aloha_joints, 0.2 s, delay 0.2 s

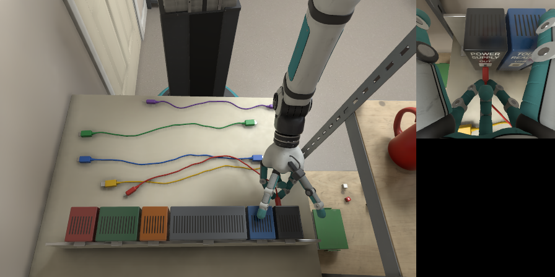R joints -14 65 107 29 -36 138, 645 76 60, 67 -13 -73, -69 -48 -55, 86, tips 0 -119 127, 112 -37 129, 1 14 147, 13 -17 93, -13 3 147. Torso joints 897. Base. Camera 769 -174 756, -41 13 -90, 19 98 6
[-0.250, 1.133, 1.873, 0.507, -0.634, 2.412, 0.55, 0.000, -0.119, 0.127, 0.112, -0.037, 0.129, 0.001, 0.014, 0.147, 0.013, -0.017, 0.093, -0.013, 0.003, 0.147, 0.897, 0.000, 0.000, 0.000]

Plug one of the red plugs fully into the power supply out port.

[-0.251, 1.136, 1.873, 0.502, -0.652, 2.422, 0.51, 0.000, -0.119, 0.127, 0.112, -0.036, 0.130, 0.001, -0.006, 0.138, 0.013, -0.017, 0.093, 0.007, -0.006, 0.139, 0.897, 0.000, 0.000, 0.000]
